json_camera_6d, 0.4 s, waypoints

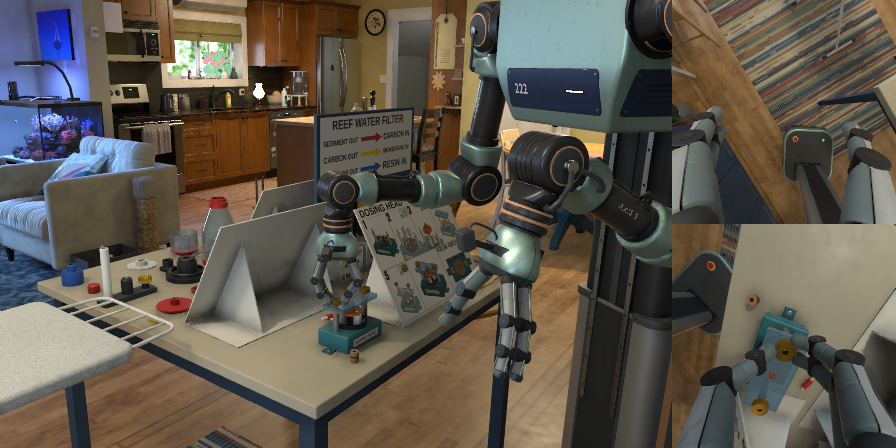R 2 156 1277, -1 97 24, -97 -7 24, 15, tips 0 -17 145, 12 15 146, -12 15 146. L 175 144 748, -33 93 13, -31 -24 92, 126, tips 0 75 145, 12 -74 147, -12 -74 147. Base. Camera 1386, 1 -97 -25
{"right": {"position": [0.002, 0.156, 1.277], "rotation": [-0.251, 0.234, -0.939, -0.968, -0.069, 0.242], "gripper": 0.015, "thumb": [0.000, -0.017, 0.145], "index": [0.012, 0.015, 0.146], "middle": [-0.012, 0.015, 0.146]}, "left": {"position": [0.175, 0.144, 0.748], "rotation": [-0.891, -0.266, -0.368, -0.309, -0.241, 0.920], "gripper": 0.126, "thumb": [0.000, 0.075, 0.145], "index": [0.012, -0.074, 0.147], "middle": [-0.012, -0.074, 0.147]}, "base": [0.000, 0.000, 0.000]}

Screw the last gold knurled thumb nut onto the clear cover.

{"right": {"position": [0.000, 0.156, 1.277], "rotation": [-0.924, 0.087, -0.372, -0.382, -0.227, 0.896], "gripper": 0.001, "thumb": [0.000, -0.003, 0.139], "index": [0.012, 0.006, 0.143], "middle": [-0.012, 0.002, 0.142]}, "left": {"position": [0.175, 0.144, 0.749], "rotation": [-0.890, -0.264, -0.371, -0.311, -0.241, 0.919], "gripper": 0.126, "thumb": [0.000, 0.075, 0.145], "index": [0.012, -0.074, 0.147], "middle": [-0.012, -0.074, 0.147]}, "base": [-0.001, 0.000, 0.000]}
